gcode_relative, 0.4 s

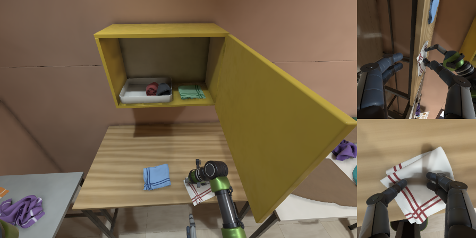R 550 -33 800, 31 -3 -95, 14 -99 8, 39, tips 0 -28 145, 12 28 147, -12 28 147. L 352 -14 802, 94 16 -31, 30 6 95, 56, tips 0 37 146, 12 -36 147, -12 -36 147. Base. Head 7 39. Camera 117 11 1576, 77 10 -63, 13 -99 0

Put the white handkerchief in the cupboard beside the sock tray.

T1 G91 G1 X-3.6 Y9.3 Z-1.3 A-0.1 B1.5 C-3.5 S40.9
T2 G91 G1 X0.0 Y0.0 Z0.0 A0.0 B0.0 C0.0 S56.1
